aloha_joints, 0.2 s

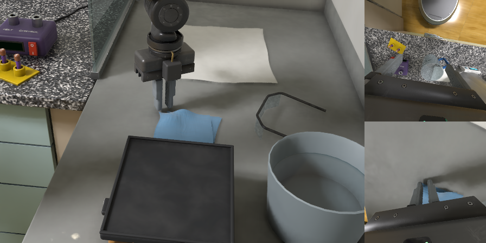R joints -38 127 0 89 -46 28 -101, 445 -625 23, 0 -1 -100, 57 -82 0, 14. L joints 149 -16 -124 81 -41 63 -162, 450 -86 271, 0 0 -100, 0 100 0, 110. Torso joints 692. Camera -335 -761 557, 80 10 -59, 16 -99 5
[2.604, -0.272, -2.163, 1.410, -0.720, 1.106, -2.832, 1.00, -0.667, 2.218, 0.000, 1.560, -0.801, 0.497, -1.755, 0.12, 0.692]

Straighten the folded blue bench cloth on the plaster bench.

[2.603, -0.274, -2.164, 1.407, -0.720, 1.106, -2.832, 1.00, -0.635, 2.220, -0.011, 1.542, -0.832, 0.525, -1.715, 0.30, 0.693]
